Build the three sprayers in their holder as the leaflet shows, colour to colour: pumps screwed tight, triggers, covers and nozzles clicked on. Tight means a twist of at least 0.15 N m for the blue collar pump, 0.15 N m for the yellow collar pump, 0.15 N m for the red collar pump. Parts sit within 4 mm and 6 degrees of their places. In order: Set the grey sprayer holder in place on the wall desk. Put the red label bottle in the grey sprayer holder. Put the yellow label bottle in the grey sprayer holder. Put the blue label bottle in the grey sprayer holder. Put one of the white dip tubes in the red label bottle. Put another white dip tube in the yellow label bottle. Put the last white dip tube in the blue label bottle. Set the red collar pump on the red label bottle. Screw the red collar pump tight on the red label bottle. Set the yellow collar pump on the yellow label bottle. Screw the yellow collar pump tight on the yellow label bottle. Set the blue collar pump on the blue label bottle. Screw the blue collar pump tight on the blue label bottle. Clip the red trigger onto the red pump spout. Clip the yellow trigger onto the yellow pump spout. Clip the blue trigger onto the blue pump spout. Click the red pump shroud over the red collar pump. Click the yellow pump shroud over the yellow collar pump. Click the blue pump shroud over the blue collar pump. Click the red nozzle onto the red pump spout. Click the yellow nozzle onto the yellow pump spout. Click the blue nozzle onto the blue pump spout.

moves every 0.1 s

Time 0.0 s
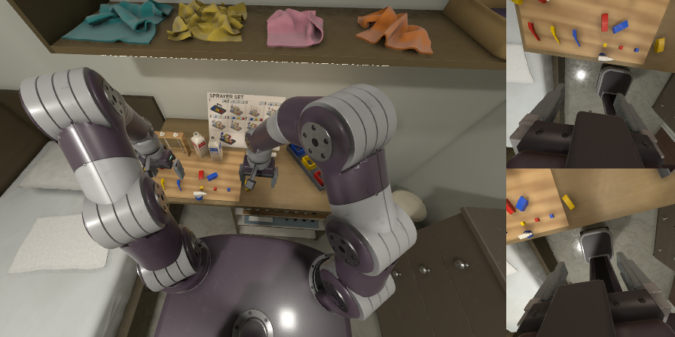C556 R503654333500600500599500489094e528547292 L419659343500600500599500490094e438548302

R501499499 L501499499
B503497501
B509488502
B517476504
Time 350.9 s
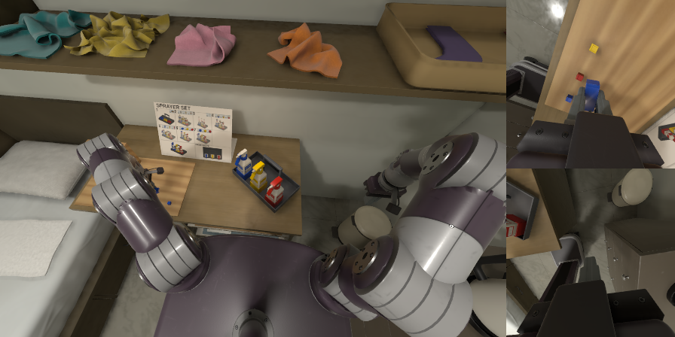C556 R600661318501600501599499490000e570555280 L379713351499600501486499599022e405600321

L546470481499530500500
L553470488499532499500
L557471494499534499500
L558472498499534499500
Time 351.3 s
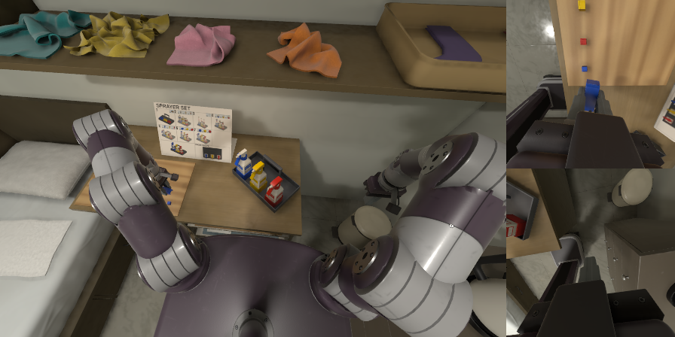C556 R600661318501600501600499490000e569555280 L402700347498600501535500594022e417581321

L558473501499534499500
L559474505499534498500
L559476508499534498500
L559477510499534499500
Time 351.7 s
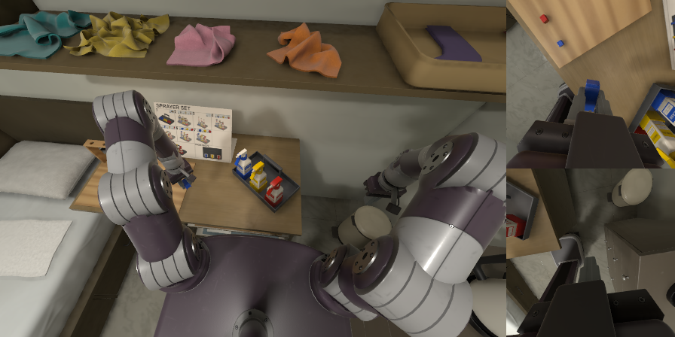C556 R600661318501600501599499490000e569555280 L427689351499600500577501564022e435569322

L559478513500534499500
L558479516500534499500
L558480519499534499500
L557481521499534498500
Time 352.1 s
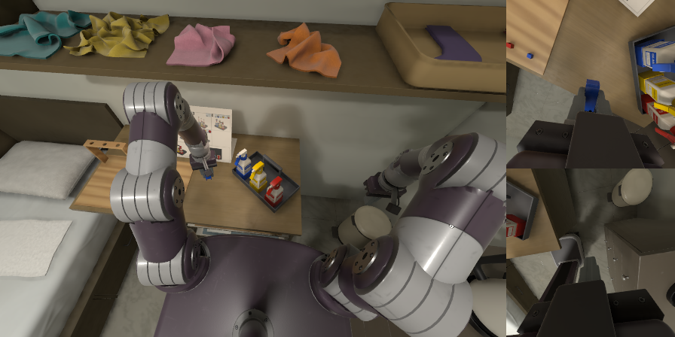C556 R600661318501600501599499490000e569555280 L452680358498600500598502517022e452563322

L557483524500534498500
L556485527500534499500
L554487531500534499500
L551491536500534499500
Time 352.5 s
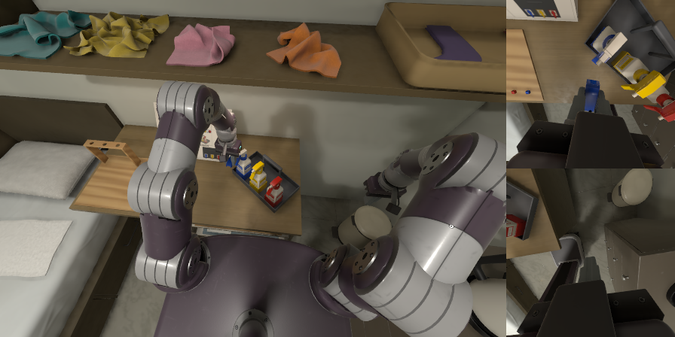C556 R600661318501600501600499490000e569555280 L476674372499600500594501466022e466565324

L544495539500532499500
L534500540501529499500
L523503535501523499500
L513504525501516499500
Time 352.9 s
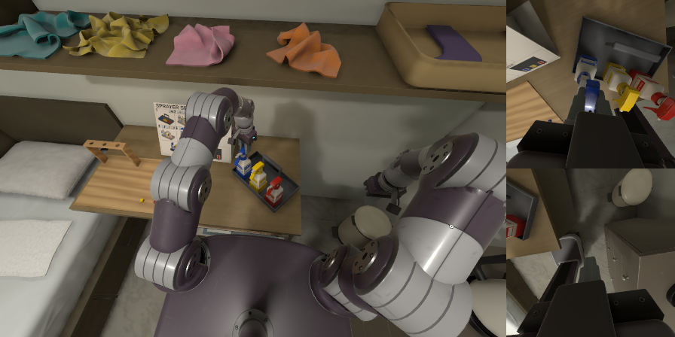C556 R600661318501600501600499490000e569555279 L488674386499600499576500435022e474576331

L505504515501509499500
L501504506501504499500
hold
L500500500
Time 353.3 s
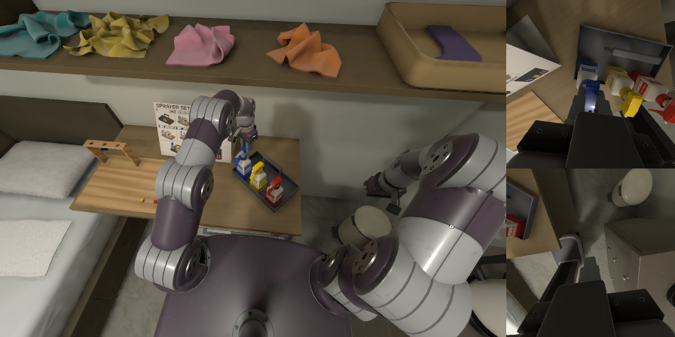C556 R600661318501600501599499490000e569555279 L490676390500600500570500429022e475580333

hold
hold
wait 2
L498499499
L497499499
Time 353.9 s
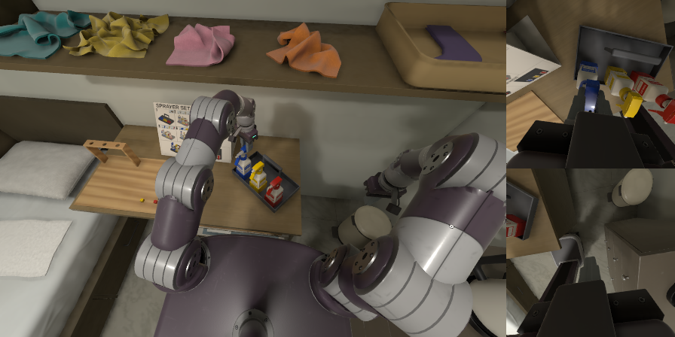C556 R600661318501600501600500490000e569555279 L490676390500600500570500429022e475581334

hold
hold
hold
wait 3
L497499497502500504500
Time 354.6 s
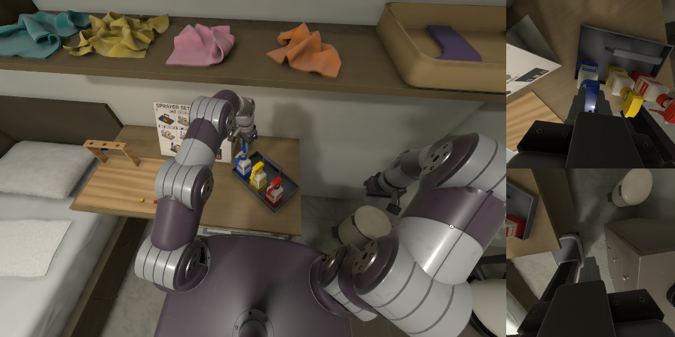C556 R600661318501600501600500490000e569555279 L490676390499600501570501429022e475581334

L495498496504499508500
L493497494506499511500
L492497493507499512500
L493497494507499511500
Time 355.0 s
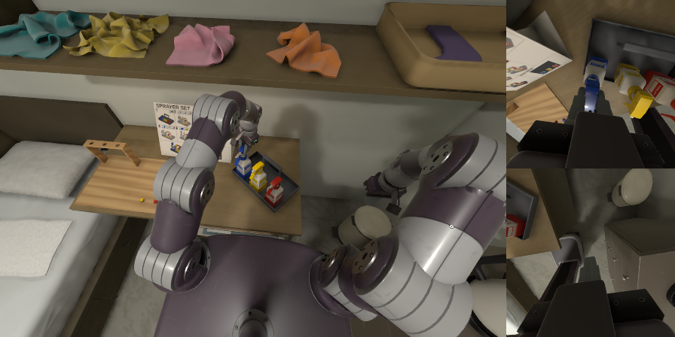C556 R600661318501600501600500490000e569555279 L487675388483598509570519431022e478577330

L494498495505499508500
L496501497503500505500
L498505498
L499505499
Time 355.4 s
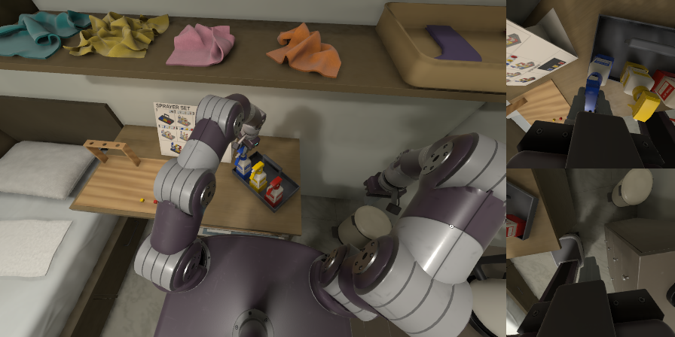C556 R600661318501600501600500490000e569555280 L486676387477596513568526432022e480577329

L499502500
L498500501500500499500
L496500502498500498500
L496500502494499494500
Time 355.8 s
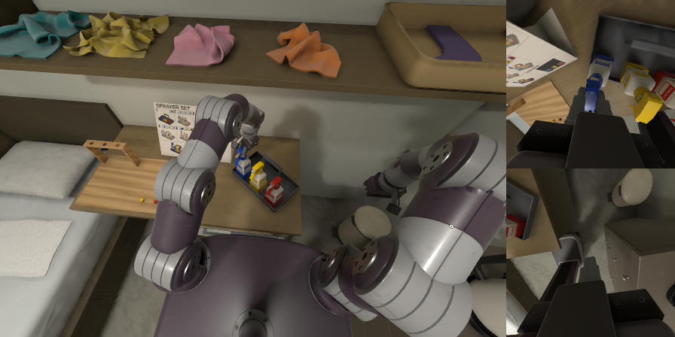C556 R600661318501600501600500490000e569555280 L485677388479597510569522431022e479578330

L497501501490499489500
L498501500490500488500
L499502499492501489500
L499504498497502491500
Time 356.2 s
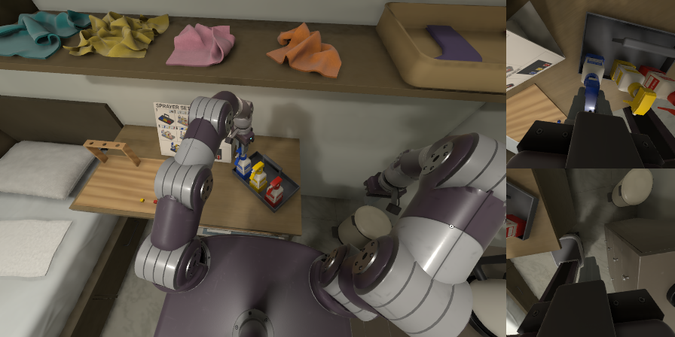C556 R600661318501600501600500490000e569555279 L485678388496600498571501429022e474581334

L499505497501501495500
L499502497502500498500
hold
hold
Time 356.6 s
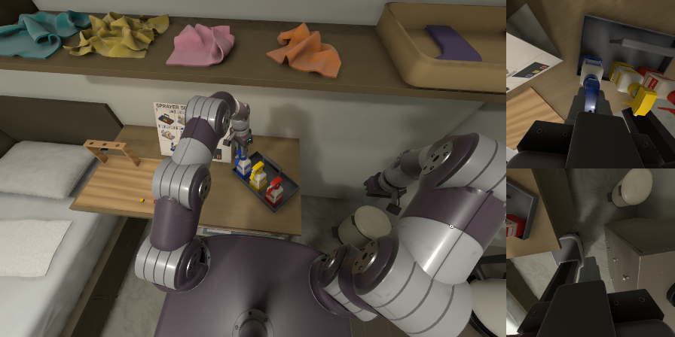C556 R600661318501600501600500490000e569555279 L484679388499600499570501429022e472580334

hold
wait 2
L499500499
L500502499501500499500
L500504499
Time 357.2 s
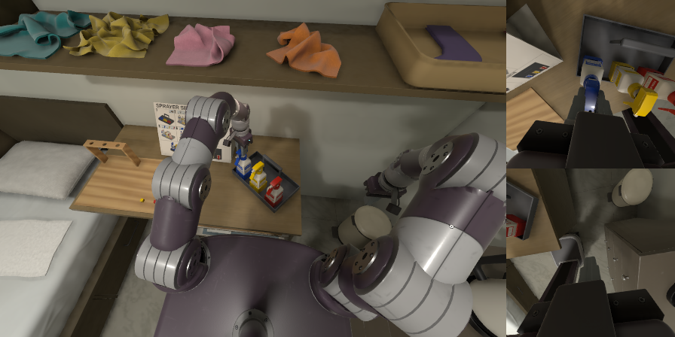C556 R600661318501600501600500490000e569555279 L485680388499600500570501429022e472581334

L499504498
L499504499
L499504499
L499503499
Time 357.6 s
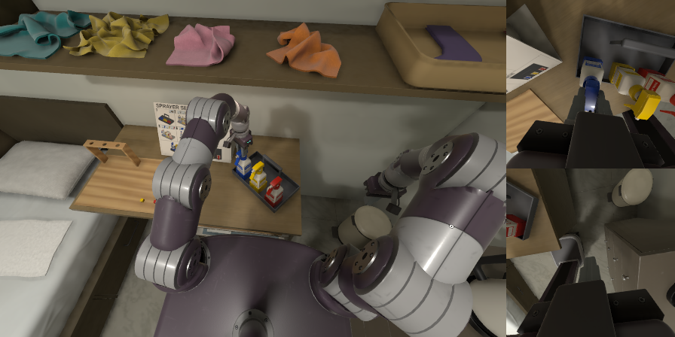C556 R600661318501600501600500490000e569555279 L485682388500600500570501429022e472581334

L499505498
L499506498
L499507498
L499508498
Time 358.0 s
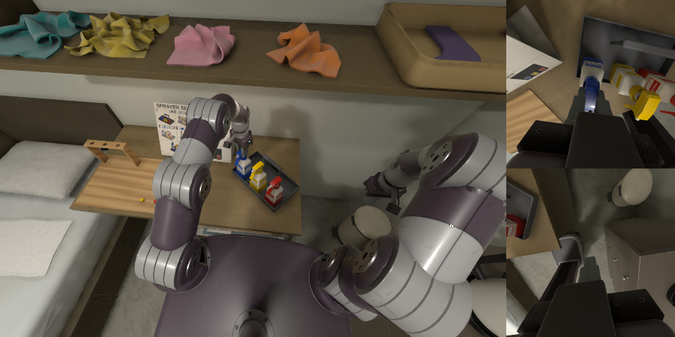C556 R600661319501600501600500490000e569555280 L485682389500600501570501429022e472582335

L499509498
L498510498
L499500500500500500500
L499500499
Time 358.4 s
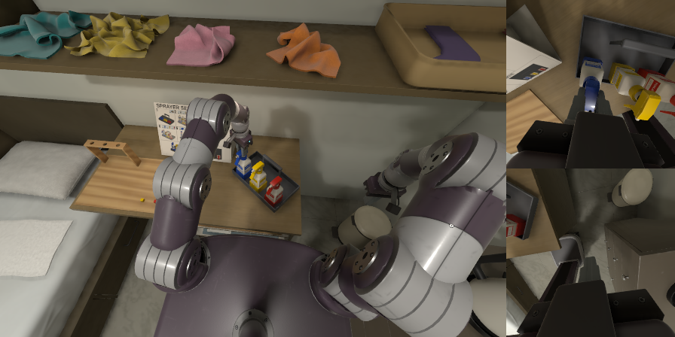C556 R600661319501600501600500490000e569555280 L485682389500600501570501429022e472582335

hold
hold
hold
hold
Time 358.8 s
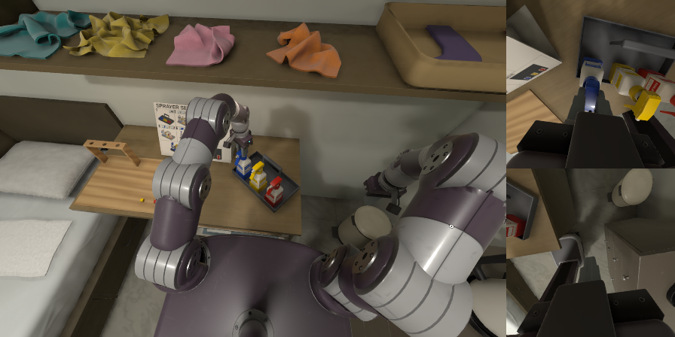C556 R600661318501600501600500490000e569555280 L485682388500600501570501429022e472582334

L498499498
L498498498
L499497498
hold
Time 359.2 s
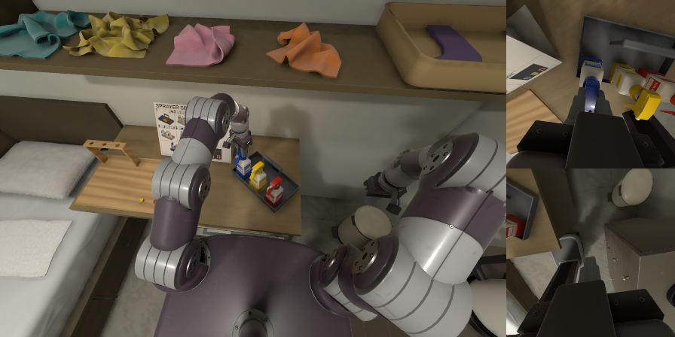C556 R600661318501600501600500490000e569555279 L485682388500600501570501429022e472581334

hold
hold
hold
L499500499
L499501499499500500520
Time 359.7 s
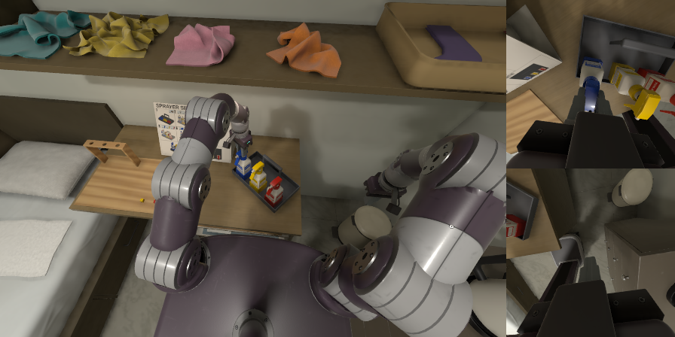C556 R600661318501600501600500490000e569555279 L485682388500600501570501429023e472581334

L499501499
hold
hold
L499498499
L499490499
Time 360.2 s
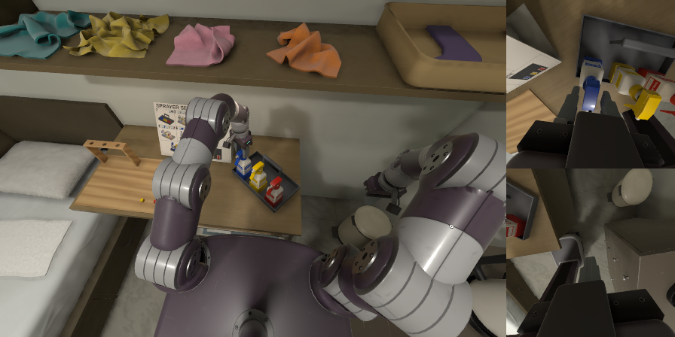C556 R600661318501600501600499490000e569555279 L485682388500600500570500429042e472582334

L499482498500499500500
L496481493500494500500
L492485486500487500492
L480490479500475500500
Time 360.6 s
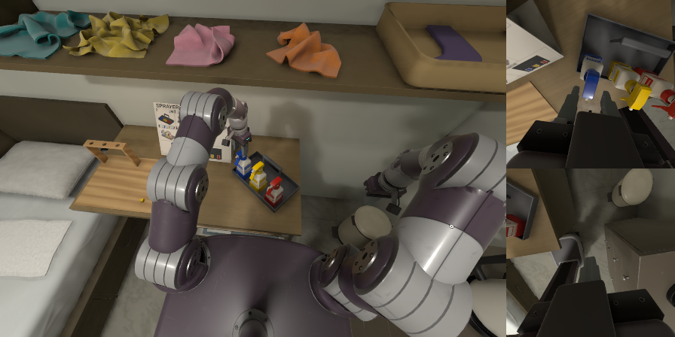C556 R600661318501600501600500490000e569555279 L483675385500600500577500436042e471575331

L468495472500465500500
L458501469499457500500
L451505468499452500500
L447509470499450500500
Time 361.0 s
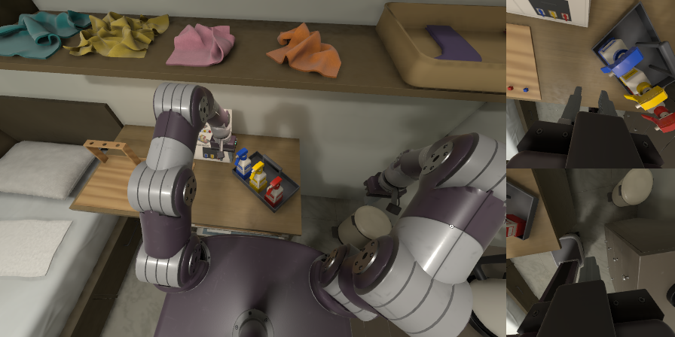C556 R600661318500600501600500490000e569555280 L466675372500600501600500494034e461566325

L446512471499449501500
L447514473499449501500
L447515474500450501500
L446516475500450501500
